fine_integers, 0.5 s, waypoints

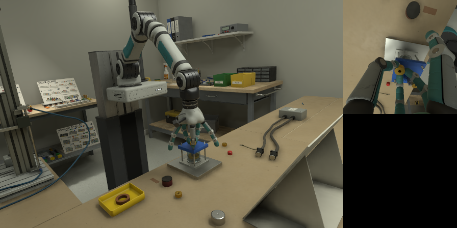R 642 -155 131, -5 7 -100, -67 73 9, 21, tips 0 -17 146, 89 -29 145, 11 15 146, -11 16 147, -90 -29 145. Camera 1165 -801 465, -68 70 -25, 73 68 -8
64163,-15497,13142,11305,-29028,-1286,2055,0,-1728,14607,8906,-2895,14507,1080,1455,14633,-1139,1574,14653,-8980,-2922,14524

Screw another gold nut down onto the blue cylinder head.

64186,-15502,11696,11300,-29039,-1277,551,0,-954,14236,8924,-2905,14516,645,891,14284,-636,889,14259,-9045,-2943,14470
